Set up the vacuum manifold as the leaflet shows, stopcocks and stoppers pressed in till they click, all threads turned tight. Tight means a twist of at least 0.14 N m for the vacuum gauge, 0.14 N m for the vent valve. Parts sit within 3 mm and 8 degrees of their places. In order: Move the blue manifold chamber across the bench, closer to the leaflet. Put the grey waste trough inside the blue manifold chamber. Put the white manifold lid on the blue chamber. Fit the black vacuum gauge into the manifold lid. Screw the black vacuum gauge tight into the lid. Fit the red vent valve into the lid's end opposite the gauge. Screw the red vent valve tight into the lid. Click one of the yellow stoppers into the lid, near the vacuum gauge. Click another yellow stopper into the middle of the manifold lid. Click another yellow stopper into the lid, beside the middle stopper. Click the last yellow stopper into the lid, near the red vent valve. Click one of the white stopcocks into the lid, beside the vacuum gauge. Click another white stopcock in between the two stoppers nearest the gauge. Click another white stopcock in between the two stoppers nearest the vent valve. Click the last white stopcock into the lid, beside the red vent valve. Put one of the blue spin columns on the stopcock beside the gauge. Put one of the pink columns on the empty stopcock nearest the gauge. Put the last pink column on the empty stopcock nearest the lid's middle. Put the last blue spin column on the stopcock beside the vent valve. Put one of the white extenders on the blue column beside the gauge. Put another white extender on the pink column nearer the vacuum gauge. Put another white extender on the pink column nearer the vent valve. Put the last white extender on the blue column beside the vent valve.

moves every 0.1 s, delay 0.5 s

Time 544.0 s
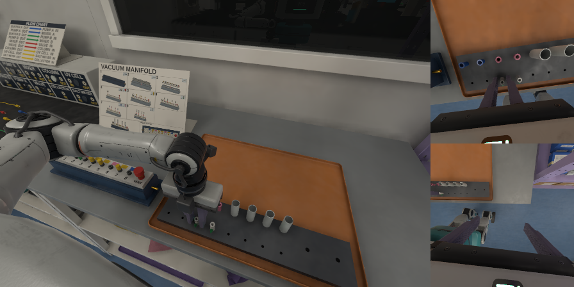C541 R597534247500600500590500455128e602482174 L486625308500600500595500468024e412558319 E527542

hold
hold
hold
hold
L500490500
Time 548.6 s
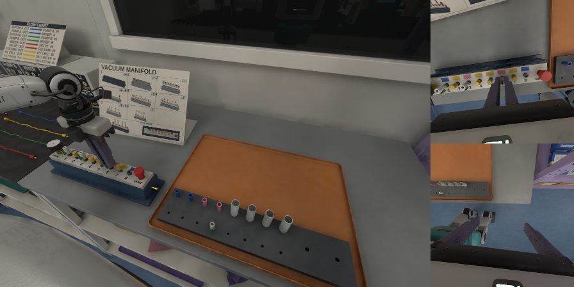C541 R597534248500600500590500455128e601482174 L414609347500600501595500469012e373534284 E527542

hold
hold
hold
hold
hold
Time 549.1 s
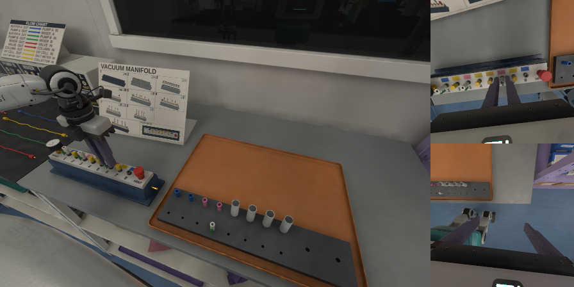C541 R597534247500600500590500455128e602482174 L414608346500600500595500469022e374534284 E527542

L500489500
L501478499
L505468494
L512466486500500500504
L521479474
L530496465
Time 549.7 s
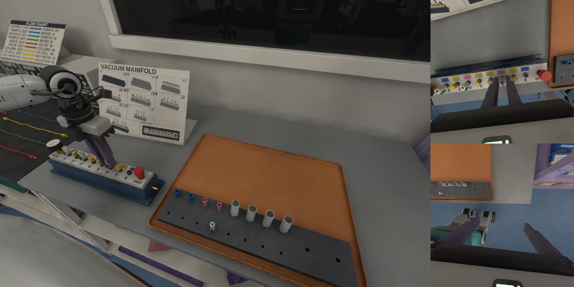C541 R597534247500600500590500455128e602482174 L414608346500600500595500468020e373534284 E527542

L536506463
L539510467
L543511472
L547511476
